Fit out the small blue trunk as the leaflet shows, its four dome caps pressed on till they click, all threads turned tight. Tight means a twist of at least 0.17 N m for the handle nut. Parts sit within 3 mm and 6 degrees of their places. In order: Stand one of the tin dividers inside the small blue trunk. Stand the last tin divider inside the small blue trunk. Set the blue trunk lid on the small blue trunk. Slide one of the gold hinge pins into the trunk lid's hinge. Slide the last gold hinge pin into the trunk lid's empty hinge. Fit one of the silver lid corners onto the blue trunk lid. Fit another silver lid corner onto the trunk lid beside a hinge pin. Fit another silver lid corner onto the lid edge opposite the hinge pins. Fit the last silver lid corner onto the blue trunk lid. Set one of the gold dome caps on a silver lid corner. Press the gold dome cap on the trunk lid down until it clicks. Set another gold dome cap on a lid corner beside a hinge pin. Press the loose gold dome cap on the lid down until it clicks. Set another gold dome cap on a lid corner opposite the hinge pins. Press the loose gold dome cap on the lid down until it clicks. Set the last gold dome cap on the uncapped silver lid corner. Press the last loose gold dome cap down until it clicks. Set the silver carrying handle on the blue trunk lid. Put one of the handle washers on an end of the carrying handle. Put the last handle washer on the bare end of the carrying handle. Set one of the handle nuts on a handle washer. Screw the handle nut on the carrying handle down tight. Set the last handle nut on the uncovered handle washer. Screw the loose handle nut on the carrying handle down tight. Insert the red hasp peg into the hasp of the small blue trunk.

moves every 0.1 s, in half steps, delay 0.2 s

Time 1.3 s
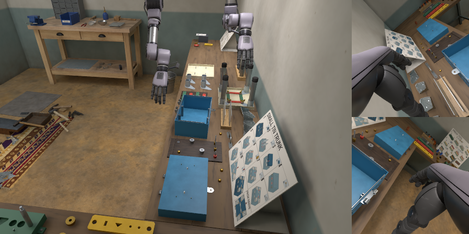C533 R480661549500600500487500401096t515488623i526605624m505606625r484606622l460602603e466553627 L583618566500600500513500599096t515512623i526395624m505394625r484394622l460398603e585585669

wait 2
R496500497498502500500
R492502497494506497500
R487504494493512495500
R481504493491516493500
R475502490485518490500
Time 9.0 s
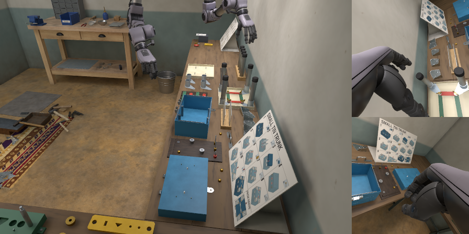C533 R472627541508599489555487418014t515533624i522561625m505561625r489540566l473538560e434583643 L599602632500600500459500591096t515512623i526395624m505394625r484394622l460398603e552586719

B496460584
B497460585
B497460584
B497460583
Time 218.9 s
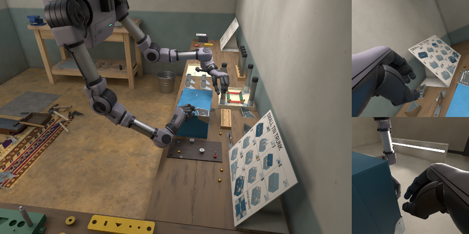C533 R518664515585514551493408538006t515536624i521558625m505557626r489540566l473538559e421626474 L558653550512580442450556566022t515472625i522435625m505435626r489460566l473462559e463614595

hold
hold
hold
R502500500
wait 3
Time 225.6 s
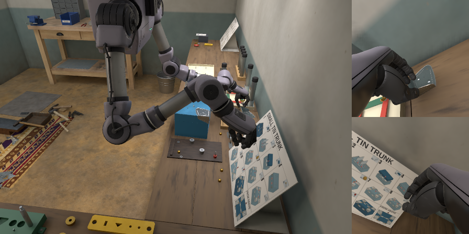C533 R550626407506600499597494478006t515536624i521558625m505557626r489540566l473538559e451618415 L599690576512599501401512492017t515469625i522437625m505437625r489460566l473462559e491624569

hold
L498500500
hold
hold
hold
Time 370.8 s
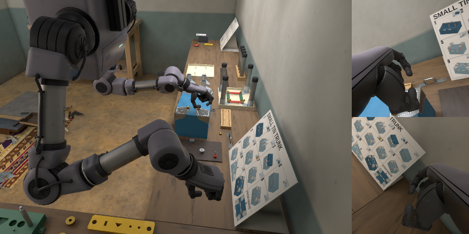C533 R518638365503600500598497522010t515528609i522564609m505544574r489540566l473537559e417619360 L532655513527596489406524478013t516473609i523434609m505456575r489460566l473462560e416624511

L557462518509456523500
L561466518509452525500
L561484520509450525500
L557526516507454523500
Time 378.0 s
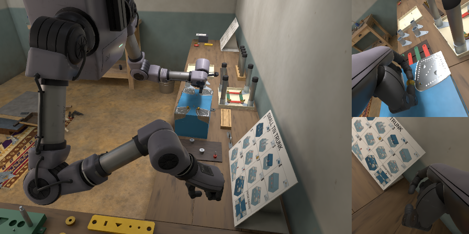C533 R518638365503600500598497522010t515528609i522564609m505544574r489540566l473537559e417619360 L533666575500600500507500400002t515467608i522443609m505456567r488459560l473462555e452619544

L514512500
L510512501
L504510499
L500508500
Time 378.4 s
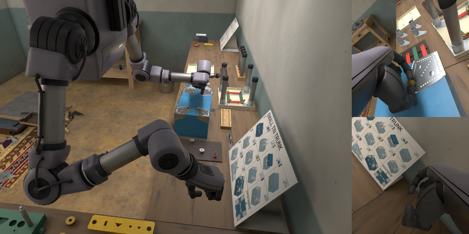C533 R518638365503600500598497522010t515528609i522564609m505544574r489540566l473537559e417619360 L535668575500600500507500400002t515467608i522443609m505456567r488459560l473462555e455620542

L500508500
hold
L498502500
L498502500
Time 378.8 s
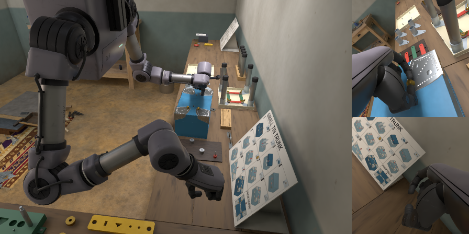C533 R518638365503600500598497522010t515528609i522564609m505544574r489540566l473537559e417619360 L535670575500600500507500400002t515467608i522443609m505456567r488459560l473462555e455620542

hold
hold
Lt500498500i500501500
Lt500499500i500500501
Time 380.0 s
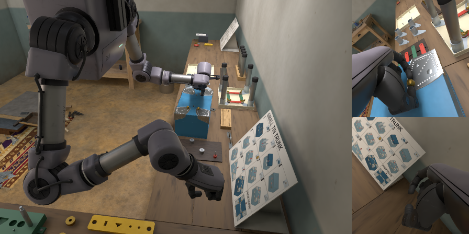C533 R518638365503600500598497522010t515528609i522564609m505544574r489540566l473537559e417619360 L535670575500600500507500400010t515472609i522438609m505456567r488459560l473462555e455620542

L500496500t500499500m500500505r500501504l500501503
L500488500r500500503l500500502
L498482500m500500502
L498480500
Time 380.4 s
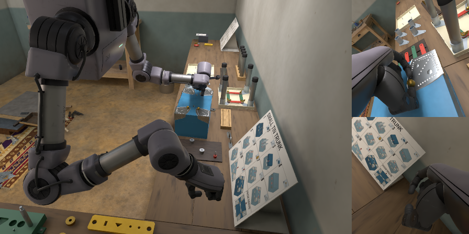C533 R518638365503600500598497522010t515528609i522564609m505544574r489540566l473537559e417619360 L535669575500600500507500400010t515471608i522436609m505456573r489460565l473463559e455620542

L500484498m500500501
hold
hold
hold
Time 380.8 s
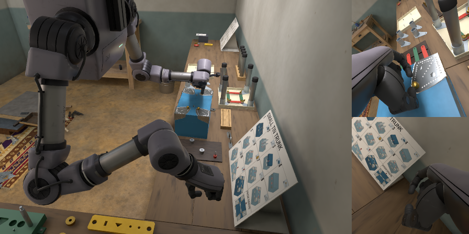C533 R518638365503600500598497522010t515528609i522564609m505544574r489540566l473537559e417619360 L535666574500600500507500400010t515471608i522436609m505456574r489460566l473462559e454619543

Lt500497500i500503500
Lt500495500i500505500
hold
Lt500497500i500505500
Lt500498500i500505500
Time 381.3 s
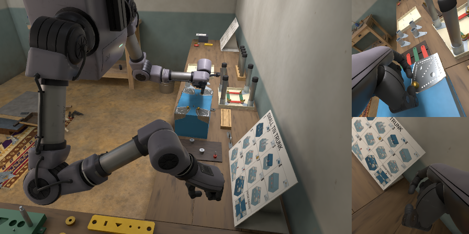C533 R518638365503600500598497522010t515528609i522564609m505544574r489540566l473537559e417619360 L535666574500600500507500400004t515467608i522440609m505456574r489460566l473462559e455619543

Lt500498500i500505500
Lt500497500i500505500
Lt500496500i500505500
Lt500496500i500504500
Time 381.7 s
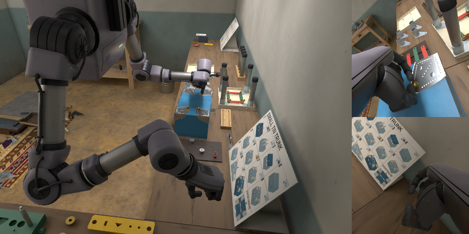C533 R518638365503600500598497522010t515528609i522564609m505544574r489540566l473537559e417619360 L535666574500600500507500400000t515465608i521446609m505456574r489460566l473462559e455619543

Lt500496500
L500502500t500496500
L500506500t500495500
L500510500t501496497i500505497m500500499
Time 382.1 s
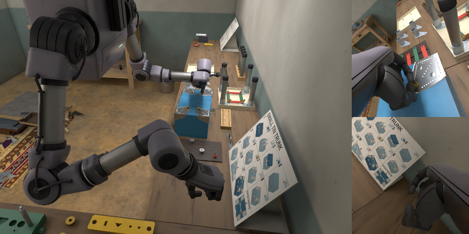C533 R518638365503600500598497522010t515528609i522564609m505544574r489540566l473537559e417619360 L535666574500600500507500400000t515461609i521449610m505456574r489460566l473462559e455619543

L500512500t501498498i500504498m500500497r500500497l500500498
L498514500t501492495i499509494
L498518500t503485492i499514490m500500497r500500497l500500497
L496518499t504482490i499517488m500500497r500500497
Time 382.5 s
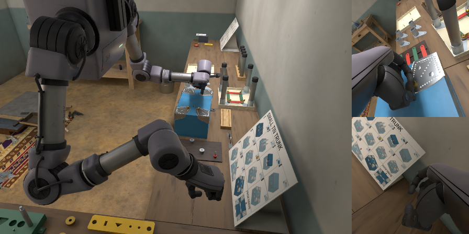C533 R518638365503600500598497522010t515528609i522564609m505544574r489540566l473537559e417619360 L535667575500600500507500400000t515460607i521450609m505456572r489460563l473462558e455620543

Lt504482490m500500497r500500497l500500498
L496508499i499515489m500500497r500500497l500500498
L494496497t504483491m500500497r500499497l500500498
L494490499m500500497l500499498
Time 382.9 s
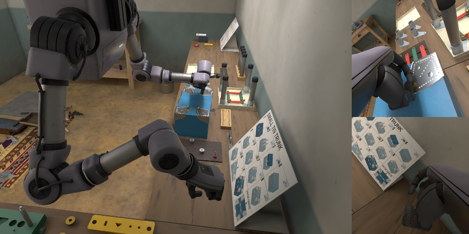C533 R518638365503600500598497522010t515528609i522564609m505544574r489540566l473537559e417619360 L536668575501600500507500400000t514458606i521452608m505456568r489460560l473462555e455620542

Lm500500497r500499498l500499498
Lt505490495i499509494m500499498r500499499
Lt505491496i499508494l500499499
Li499509494
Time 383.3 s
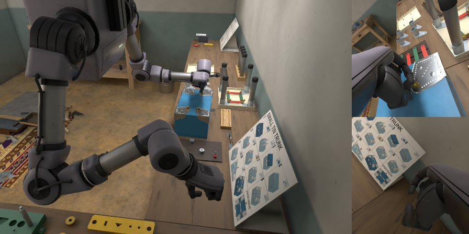C533 R518638365503600500598497522010t515528609i522564609m505544574r489540566l473537559e417619360 L535666575500600500507500400000t512456606i521453608m505456564r488458557l473461552e454620543

Lt505491496i499508494m500500501r500500501l500499500
Lt505492496l500500501
Lt504498498i500501497m500501503r500501503l500501502
Lt502509501i501489500m500501507r500501505l500501504
Lt501516501i502483501m500501508r500502507l500501505
Lt501515502i501485502m500500506r500501505l500501505
Lr500500503
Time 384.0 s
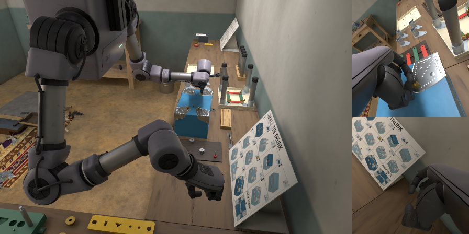C533 R518638365503600500598497522010t515528609i522564609m505544574r489540566l473537559e417619360 L535666575500600500507500400000t514461607i522446608m505457570r489459562l473462555e454619543

Lt501503500
Lm500500501r500500501
hold
L500508500t500499500i500501500
L500514500
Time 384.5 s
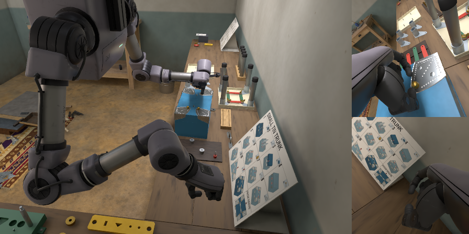C533 R518638365503600500598497522010t515528609i522564609m505544574r489540566l473537559e417619360 L535666575500600500507500400013t515473608i523434610m505457574r489460566l473462559e454620543

L500516498
L500516500
hold
L500502500
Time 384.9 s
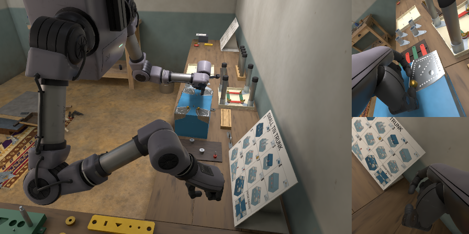C533 R518638365503600500598497522010t515528609i522564609m505544574r489540566l473537559e417619360 L535669574500600500507500400011t515472608i523435610m505457574r489460566l473462559e455620542

hold
L500500500
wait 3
L500498502
hold
hold
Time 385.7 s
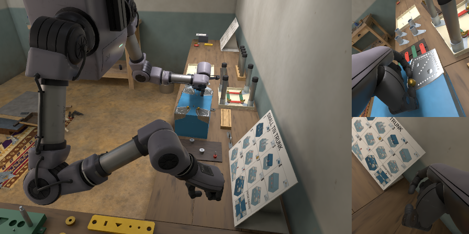C533 R518638365503600500598497522010t515528609i522564609m505544574r489540566l473537559e417619360 L535670575500600500507500400011t515472608i523435610m505457574r489460566l473462559e455620542

hold
Lt500499500i500502500
Lt500496500i499505500
hold
Lt500496500i499505500
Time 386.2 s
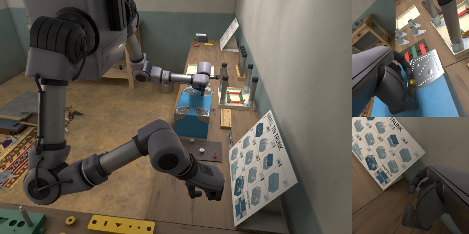C533 R518638365503600500598497522010t515528609i522564609m505544574r489540566l473537559e417619360 L535670575500600500507500400010t515472608i522436610m505457574r489460566l473462559e455620542

Li499505500
Lt500498500i499505500
Lt500503500i500503500
Lt501499499i500502498m500500499r500500499
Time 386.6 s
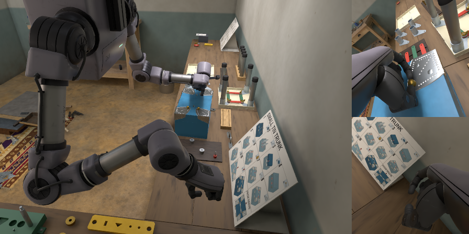C533 R518638365503600500598497522010t515528609i522564609m505544574r489540566l473537559e417619360 L535670575500600500507500400003t515468608i522442610m505457574r489460566l473462559e455620542

Lt501497498i500503497m500500497r500500497l500500498
hold
Lt500497500i500503499m500500497r500500497l500500497
L500496500t500498500m500500497r500500497
L500492500m500500497r500499498l500499498
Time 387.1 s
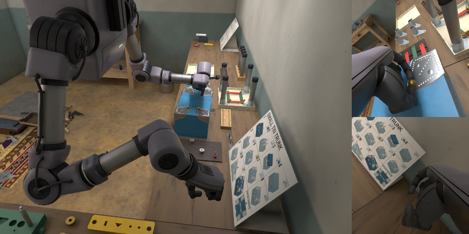C533 R518638365503600500598497522010t515528609i522564609m505544574r489540566l473537559e417619360 L535670575500600500507500400002t516468608i522444609m505457572r489460563l473462557e455620542

hold
L500496498i500503499r500499499
L500498498t501498499
Lt500498499
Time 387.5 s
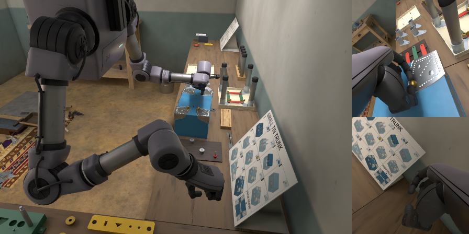C533 R518638365503600500598497522010t515528609i522564609m505544574r489540566l473537559e417619360 L535669575500600500507500400002t515467608i522444610m505457569r489459561l473461555e454620542

Lt500499500
Li500501500
Lt500501500i500499500
hold
Lt500502500i500498500
Lt500502500
Lt500504500i500496500
Lt500504500i501494499m500500502r500501502l500500502
Lt500502500m500500504r500501504l500501503
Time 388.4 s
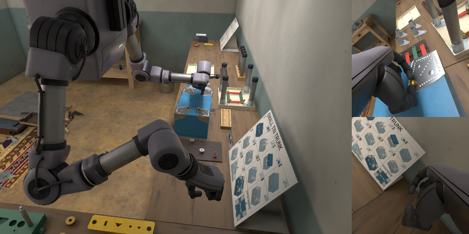C533 R518638365503600500598497522010t515528609i522564609m505544574r489540566l473537559e417619360 L535669575500600500507500400005t515469608i522442610m505457568r488459560l473461555e454620542

Lm500500504r500501504l500501503
Lm500500503r500500503l500501502
Lm500500502r500500502
Ll500500501
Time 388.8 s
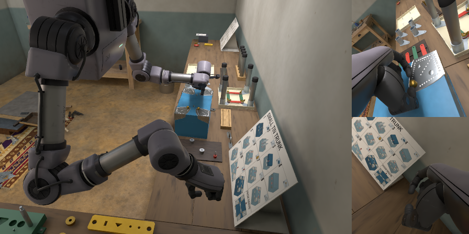C533 R518638365503600500598497522010t515528609i522564609m505544574r489540566l473537559e417619360 L535669575500600500507500400010t515472608i522436609m505457573r489460565l473462558e454620542

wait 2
L498476498500502502500t500502500i500498500
L491452491497508505500
L477456477490522514500
L463472463483534523500
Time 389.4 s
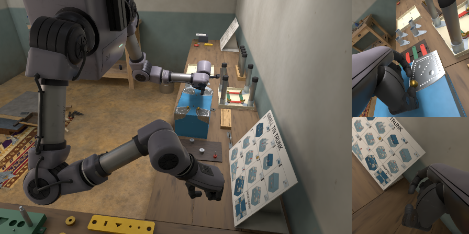C533 R518638365503600500598497522010t515528609i522564609m505544574r489540566l473537559e417619360 L534665574499600500506500400011t515472608i523435609m505457574r489460566l473462559e453619545

L457482451479540527500
L459486451479544527500
L459488451479544525500
L459490451479544523500
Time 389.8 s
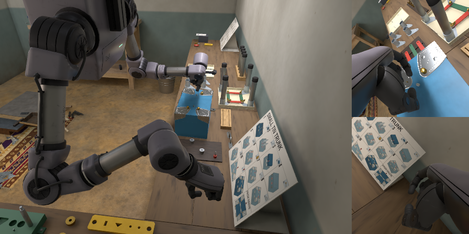C533 R518638365503600500598497522010t515528609i522564609m505544574r489540566l473537559e417619360 L526659565482598490482487403013t515473608i523434609m505457574r489460566l473462559e447617549

L461490451477546521500
L461492451477546521500
L461492451478548519500
L463494451478548517500
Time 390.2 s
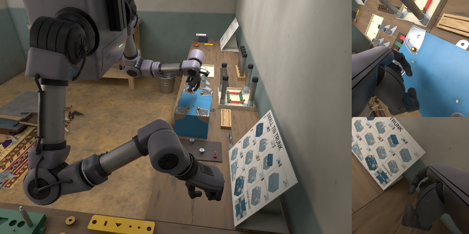C533 R518638365503600500598497522010t515528609i522564609m505544574r489540566l473537559e417619360 L517656555462591485454467417013t515473608i523434609m505457574r489460566l473462559e442616551

L463496451478548515500
L467498452478546513500
L467500452477548511500
L469500454479548511500
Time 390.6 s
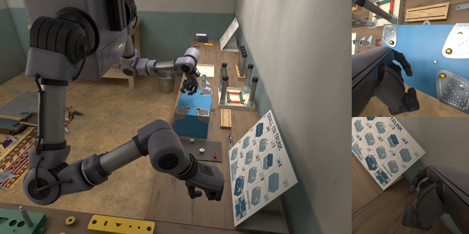C533 R518638365503600500598497522010t515528609i522564609m505544574r489540566l473537559e417619360 L508655544446584488434450444013t515473608i523434609m505457574r489460566l473462559e437616551

L471504453479548509500
L473506453477548507500
L475508453476548503500
L478512455478548501500
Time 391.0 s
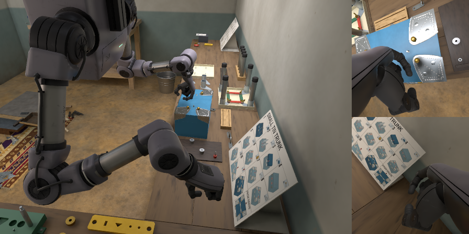C533 R518638365503600500598497522010t515528609i522564609m505544574r489540566l473537559e417619360 L501655534438578497424438480013t515473608i523434609m505457574r489460566l473462559e433618547

L482514454478548501500
L484518454478548499500
L486520454477548495500
L486524454477548495500
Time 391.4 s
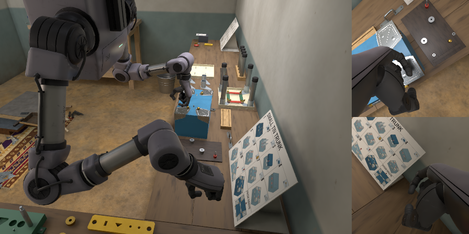C533 R518638365503600500598497522010t515528609i522564609m505544574r489540566l473537559e417619360 L496658524438578508424438519013t515473608i523434609m505457574r489460566l473462559e430621539

L490526453479550493500
L496528452479548491500
L497532452476546489500
L499536452478546487500
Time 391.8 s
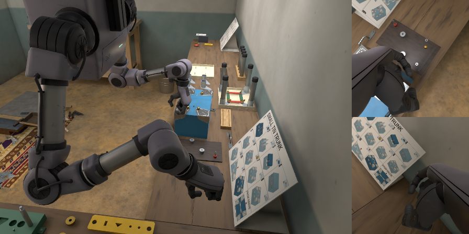C533 R518638365503600500598497522010t515528609i522564609m505544574r489540566l473537559e417619360 L494663514446583516436447555013t515473608i523434609m505457574r489460566l473462559e427624527

L501538451477546483500
L505540449477546481500
L507542451477544481500
L509546448477544479500
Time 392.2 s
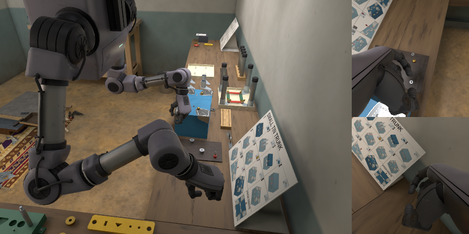C533 R518638364503600500598497522010t515528609i522564609m505544574r489540566l473537559e417619360 L495672504462591518455465582013t515473608i523434609m505457574r489460566l473462559e425626517

L511548448479544477500
L515550447478542475500
L521554445476540473500
L522558451478536473500
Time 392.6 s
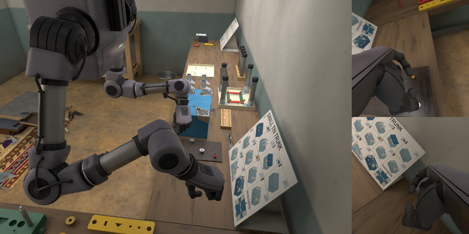C533 R518638365503600500598497522010t515528609i522564609m505544574r489540566l473537559e417619360 L498682492482598512482485597013t515473608i523434609m505457574r489460566l473462559e426626509

L516562466485526480500
L508560483492514489500
L503536495
hold
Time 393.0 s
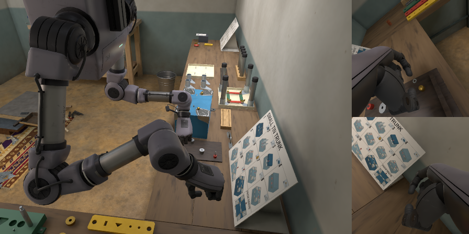C533 R518638365503600500598497522010t515528609i522564609m505544574r489540566l473537559e417619360 L502695483499600501504499600013t515473608i523434609m505457574r489460566l473462559e430627506

hold
L498500500
hold
hold
